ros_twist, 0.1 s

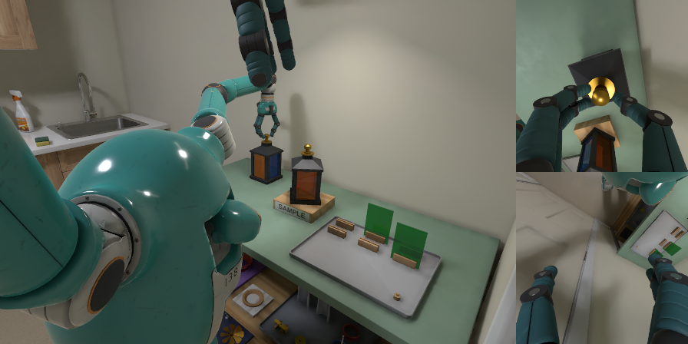R 238 -178 550, 25 0 -97, 0 100 0, 126, tips 0 -75 146, 12 74 147, -12 74 147. L 104 795 214, -1 0 -100, 81 58 -1, 31, tips 0 24 146, 12 -23 147, -12 -23 147. Base. Camera 275 -481 561, -15 91 -38, 99 16 0

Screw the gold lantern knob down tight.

right_twist: {linear: {x: 0.000, y: 0.000, z: 0.000}, angular: {x: 0.00, y: 0.00, z: 0.00}}
right_gripper: {position: 0.126}
right_thumb: {thumb_x: 0.000, thumb_y: 0.000, thumb_z: 0.000}
right_index: {index_x: 0.000, index_y: 0.000, index_z: 0.000}
right_middle: {middle_x: 0.000, middle_y: 0.000, middle_z: 0.000}
left_twist: {linear: {x: -0.005, y: 0.000, z: 0.005}, angular: {x: 0.01, y: 0.02, z: 2.17}}
left_gripper: {position: 0.031}
left_thumb: {thumb_x: 0.000, thumb_y: 0.000, thumb_z: 0.000}
left_index: {index_x: 0.000, index_y: 0.000, index_z: 0.000}
left_middle: {middle_x: 0.000, middle_y: 0.000, middle_z: 0.000}
cmd_vel: {linear: {x: 0.000, y: 0.000}, angular: {z: 0.00}}
